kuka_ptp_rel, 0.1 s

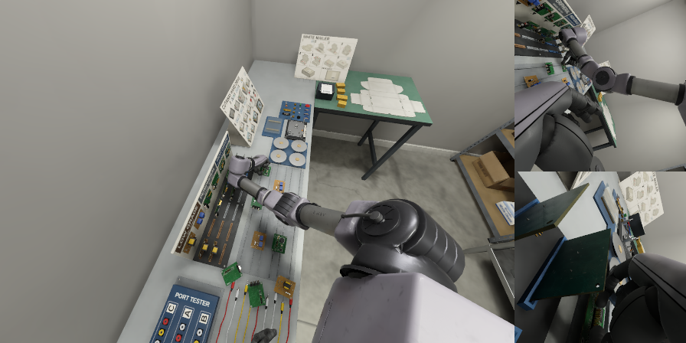R joints 27 12 47 -38 -89 71, 450 -521 10, -47 -18 -87, 17 -98 11, 11, tips 16 28 109, 22 64 110, 5 43 74, -11 40 66, -27 38 59. L joints -52 23 141 109 -74 12, 66 53 235, -60 -77 22, -75 64 19, 96, tips 15 12 123, 26 -105 124, 5 -106 125, -16 -106 122, -40 -102 103. Torso joints 563. Base. Head -57 57. Camera 198 -59 805, 29 -46 -84, -84 -54 0

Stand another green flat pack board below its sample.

R: GRIP(7.3)
R: SET_index({index_x -0.1, index_y -1.3, index_z 0.1})
L: PTP_REL {A1 0.00, A2 0.07, A3 0.00, A4 0.04, A5 0.05, A6 -0.02}
